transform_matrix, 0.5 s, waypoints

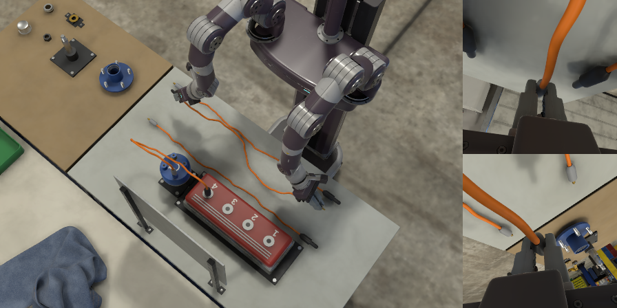R 355 -352 137, 11 -59 -80, 91 -26 31, 15. L 350 297 66, -3 65 -76, -98 -18 -12, 11. Base. Camera 989 453 1852, -31 -27 -91, -63 77 -1
right matrix: 0.389 0.915 0.108 0.355 0.766 -0.256 -0.590 -0.352 -0.512 0.312 -0.800 0.137; gripper: 0.015
left matrix: 0.214 -0.976 -0.028 0.350 -0.738 -0.180 0.650 0.297 -0.640 -0.119 -0.759 0.066; gripper: 0.011
base: 0.000 0.000 0.000

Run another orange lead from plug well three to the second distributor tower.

right matrix: 0.683 0.658 0.316 0.369 0.730 -0.604 -0.320 -0.161 -0.020 0.450 -0.893 0.183; gripper: 0.000
left matrix: 0.450 -0.893 -0.014 0.359 -0.753 -0.388 0.531 0.310 -0.479 -0.229 -0.847 0.123; gripper: 0.000
